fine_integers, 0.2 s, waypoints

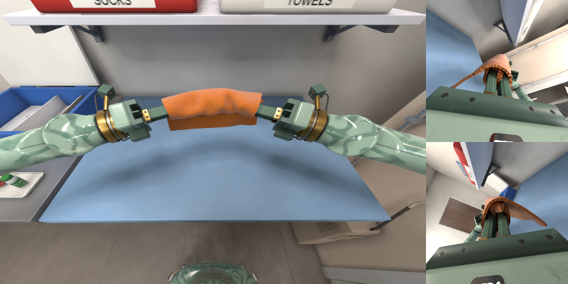R 487 -83 1022, 43 90 1, 57 -26 -78, 7. L 483 85 1022, 42 -91 0, -57 -26 78, 5. Base. Head 0 50. Camera 206 0 1230, 64 0 -77, 0 -100 0
48671,-8330,102195,-16222,-1883,-8706,720,48256,8496,102217,16263,-1997,8636,532,0,0,0,-6,8727

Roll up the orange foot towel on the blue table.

48608,-8220,102297,-16118,-4522,-11145,560,48236,8576,102249,16197,-4603,11038,0,-3,0,0,-6,8719
